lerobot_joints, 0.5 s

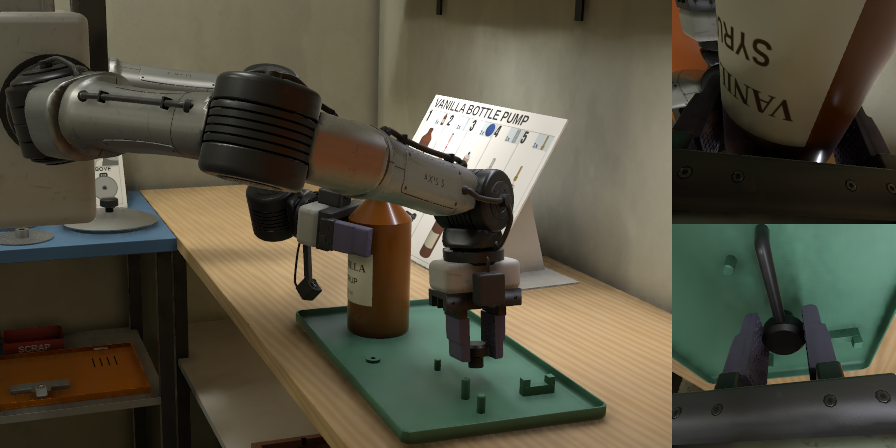R joints 101 69 -119 99 84 -76 122, 483 -476 45, 0 -14 -99, 100 -2 0, 31. L joints 87 -7 -113 101 -15 -59 112, 443 -268 137, 62 -78 -9, 78 63 0, 84. Torso joints 207. Base. Camera -35 -1460 443, 32 92 -22, 94 -33 1
{"right_j1.pos": 101.0, "right_j2.pos": 69.2, "right_j3.pos": -118.6, "right_j4.pos": 99.4, "right_j5.pos": 83.8, "right_j6.pos": -75.6, "right_j7.pos": 122.4, "right_grip.pos": 33, "left_j1.pos": 87.1, "left_j2.pos": -6.9, "left_j3.pos": -112.7, "left_j4.pos": 100.8, "left_j5.pos": -14.8, "left_j6.pos": -59.0, "left_j7.pos": 112.1, "left_grip.pos": 89, "t1.pos": 206.9, "forward.pos": 0.0, "left.pos": 0.0, "turn_left.pos": 0.0}

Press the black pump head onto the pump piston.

{"right_j1.pos": 110.9, "right_j2.pos": 70.4, "right_j3.pos": -111.7, "right_j4.pos": 104.8, "right_j5.pos": 91.5, "right_j6.pos": -89.4, "right_j7.pos": 124.8, "right_grip.pos": 0, "left_j1.pos": 86.6, "left_j2.pos": -7.0, "left_j3.pos": -113.0, "left_j4.pos": 100.4, "left_j5.pos": -15.4, "left_j6.pos": -58.9, "left_j7.pos": 112.3, "left_grip.pos": 80, "t1.pos": 211.4, "forward.pos": -0.1, "left.pos": 0.0, "turn_left.pos": 0.0}
